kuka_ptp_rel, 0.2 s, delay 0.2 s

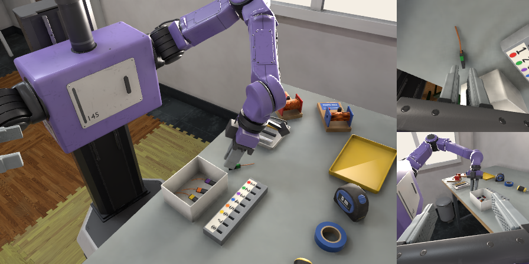R joints 142 132 73 138 126 91 -78, 298 -266 1037, 26 96 -13, 96 -25 9, 94. L joints 131 40 45 101 118 81 57, 475 148 835, -23 -31 -92, 71 -70 6, 17. Torso joints 577. Camera 917 -266 1452, -62 45 -65, 64 77 -7

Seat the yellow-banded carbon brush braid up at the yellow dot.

R: PTP_REL {A1 0.00, A2 -0.06, A3 -0.05, A4 -0.04, A5 0.00, A6 -0.05, A7 0.00}
L: PTP_REL {A1 1.84, A2 0.94, A3 1.97, A4 2.92, A5 -3.10, A6 -1.40, A7 -8.77}
